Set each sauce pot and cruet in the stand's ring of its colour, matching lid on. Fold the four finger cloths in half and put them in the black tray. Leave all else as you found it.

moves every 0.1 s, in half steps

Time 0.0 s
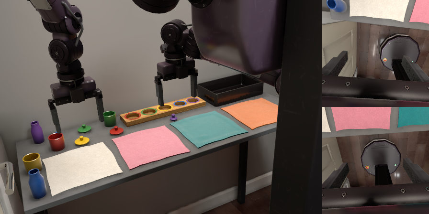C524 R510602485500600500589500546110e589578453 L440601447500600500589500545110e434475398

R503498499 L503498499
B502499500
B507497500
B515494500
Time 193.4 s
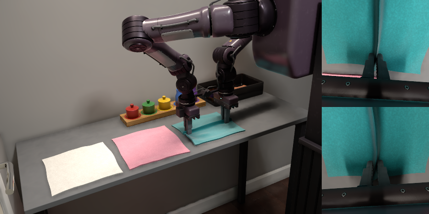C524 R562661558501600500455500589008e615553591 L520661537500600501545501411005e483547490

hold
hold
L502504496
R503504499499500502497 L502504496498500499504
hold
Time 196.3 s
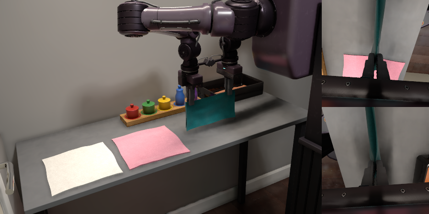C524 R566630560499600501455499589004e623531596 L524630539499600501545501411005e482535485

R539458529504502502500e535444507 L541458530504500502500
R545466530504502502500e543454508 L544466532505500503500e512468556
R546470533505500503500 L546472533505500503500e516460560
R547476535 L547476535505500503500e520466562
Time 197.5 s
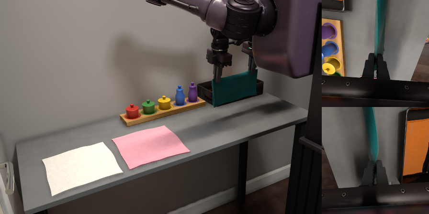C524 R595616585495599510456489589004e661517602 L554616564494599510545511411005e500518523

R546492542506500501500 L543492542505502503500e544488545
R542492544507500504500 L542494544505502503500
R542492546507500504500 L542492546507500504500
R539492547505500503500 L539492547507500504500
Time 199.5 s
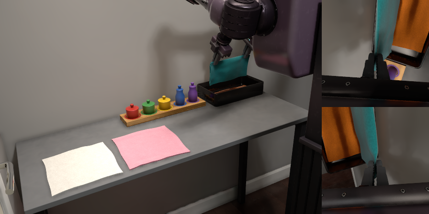C524 R602616650478587544461451578004e683524599 L560616629478587543539549422005e532522548

R474524547512500506500 L474524547512500506500
R478536538509500505500 L478534538510500503500
R483544529505500503500 L483544529506500501500
R489546517 L489546517
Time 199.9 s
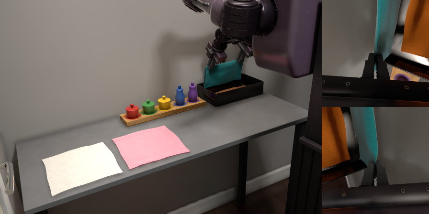C524 R597625658476584548463446576004e677529602 L556625637476584548538554425005e534529550

R494540508e484540510 L494542508
R497528501 L497530501502502501500
R501516498 L500516496e500528504
R500506496 L498506495e499518502
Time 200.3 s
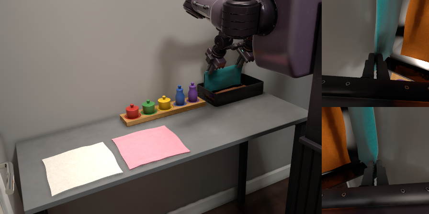C524 R597631659476584548463446576004e676535603 L556631638476584548537554424005e535535551

Le504510505
hold
hold
hold
hold
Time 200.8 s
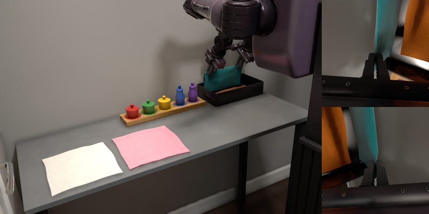C524 R597632659476584548463446576004e676535603 L555632638476584548537554424005e535535551

R497496496
R496496495 L496496494
hold
hold
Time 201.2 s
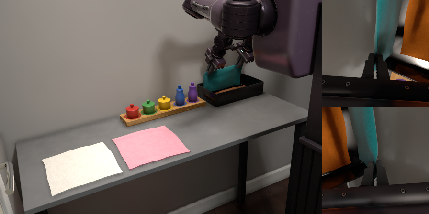C524 R597631659476584548463446576004e675535603 L555631638476584548537554424005e535535551

hold
hold
hold
hold
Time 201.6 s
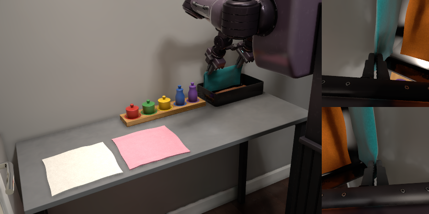C524 R597632659476584548463446576004e675535603 L555631638476584548537554424005e535535551

hold
hold
hold
L499498497
hold
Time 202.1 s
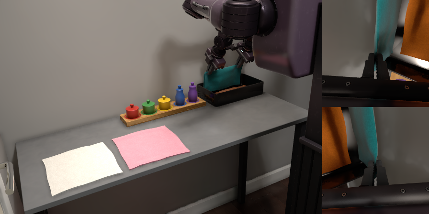C524 R597632659476584548463446576004e675535603 L555631638476584548537554424005e535535551

hold
R501500494500500500500 L500502496
R502502492498500499500 L502504492498498499500
R505508487495500497500 L505508487493498496500
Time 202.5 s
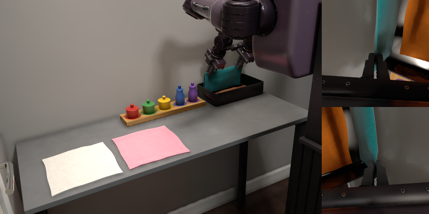C524 R597632658476585548463447576004e676535603 L555632637476585547538553424005e535536551

R507510481491500495500 L509512482490500493500
R511508474489500495500 L510510476490500493500
R513504471488500494500 L511506470489500495500
R514504469488500492500 L514504469488500494500
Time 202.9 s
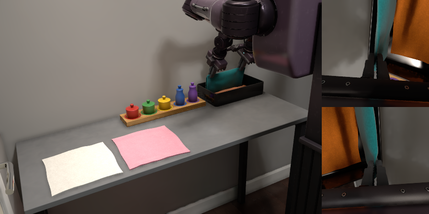C524 R599634654480589540461455580004e675535603 L558635633480589541540545420005e534536551

R514504469489500495500 L514504469488500494500
R513508471489500495500 L511508470489500495500
R513510471489500495500 L511510470489500495500
R513512471489500495500e489500503 L513512471489500495500
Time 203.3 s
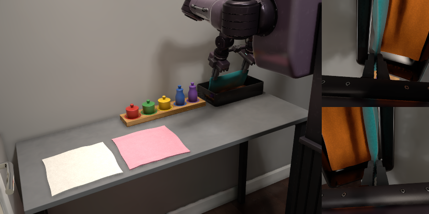C524 R602636648483592534459462583004e676535603 L560636628483593534542538417005e533537550

R512514472489500495500e487500504 L512514472489500495500
R511516474489500495500 L511518474489500495500
R510518476489500495500 L510520476491500495500
R508520480491500495500 L509520478491500495500
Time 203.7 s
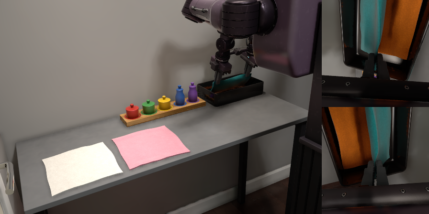C524 R605640643487595527458470586004e675536603 L563640623487596526543529415005e533539551

R509522482491500495500 L507520481491500495500
R509524482491500495500 L506524483491500495500
R506524483491500495500 L505526482491500495500
R506526485491500495500 L503524486493500496500
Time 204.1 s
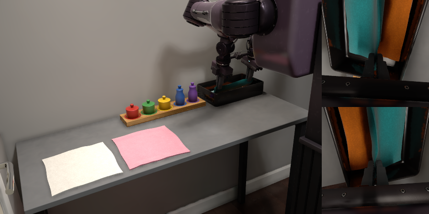C524 R607646639490598519457478588004e673538604 L565646619490598519544521413005e535543551

R505526487493500496500 L505526487493500496500
R503524490495500497500 L504526488495500497500
R503524490496500498500 L503526490496500498500
R502522492 L502522492
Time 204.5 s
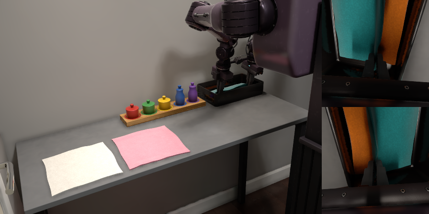C524 R608652637492599515456483588004e670541604 L566652617492599515544517412005e537547551

R501520494498500499500 L501518494498500499500
R500514496 L501514494
R500508496 L498508495
L497504496
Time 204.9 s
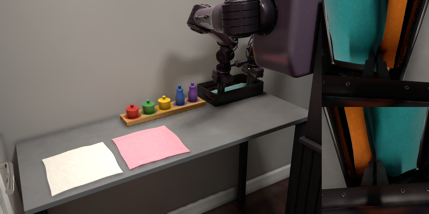C524 R608656637492599514456484589004e670543604 L566656616493599514544516412005e538549551

hold
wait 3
R498500499
hold
hold
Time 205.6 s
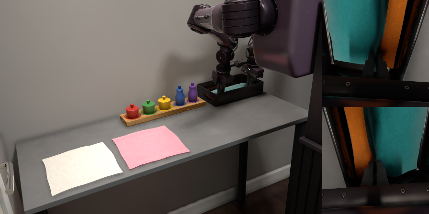C524 R608656637492599514456484589004e669543604 L566656616493599514544516412005e538550551

hold
R502500496 L500500496
R503500495499500497500 L501500494
R502500492 L500500491
R503498490 L501498489
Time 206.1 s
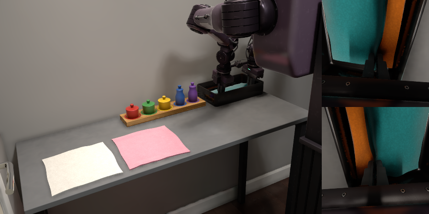C524 R608656636493599514456484589004e669543604 L567656615493599514544516412005e537549551

R503498490 L503498490498502499500
R504498493 L502500492
R503500495e487496503 L501500494
Re487496503
